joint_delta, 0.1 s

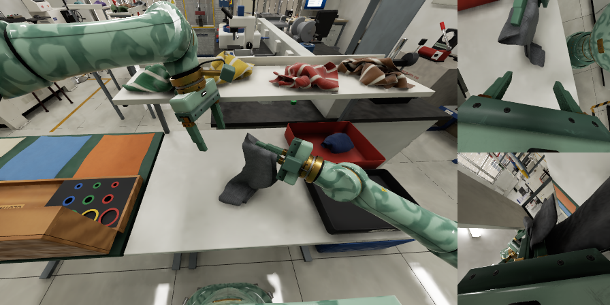R joints 25 56 -36 131 -120 10 -71, 465 -106 199, 58 82 -1, -41 28 -87, 5. L joints 116 23 -94 92 147 -96 -23, 473 24 243, -15 -27 -95, -87 48 0, 85. Torso joints 272. Base. Head -3 48. Camera 172 -4 506, 67 -3 -74, -5 -100 0

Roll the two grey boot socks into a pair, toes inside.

R536523453500605496523495 L500500500501500500500500 B500500500 E499500
